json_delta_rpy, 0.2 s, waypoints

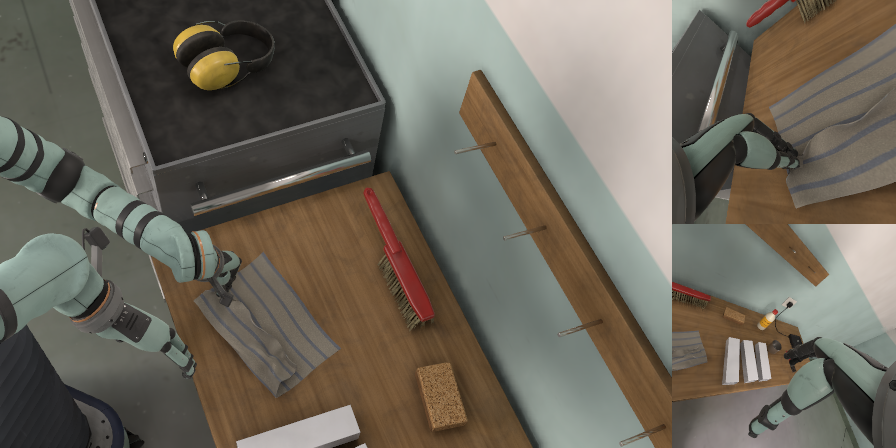R 460 80 1214, 0 0 -100, 100 0 0, 81, tips 13 -10 103, 18 89 104, 3 90 105. L 405 344 843, -4 -24 -97, -16 -96 25, 0, tips 14 -33 106, 19 -43 106, 4 -38 105. Camera 760 -220 2244, -13 48 -87, 92 38 7

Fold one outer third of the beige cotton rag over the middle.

{"right": {"position": {"x": 0.3, "y": 0.2, "z": -0.3}}, "left": {"position": {"x": 2.1, "y": -0.9, "z": 1.8}, "rotation": {"roll": 4.4, "pitch": -0.7, "yaw": 0.0}, "thumb": {"thumb_x": 0.5, "thumb_y": -23.0, "thumb_z": -9.0}, "index": {"index_x": -2.7, "index_y": 12.0, "index_z": -5.4}, "middle": {"middle_x": 0.1, "middle_y": 3.3, "middle_z": -3.0}}}
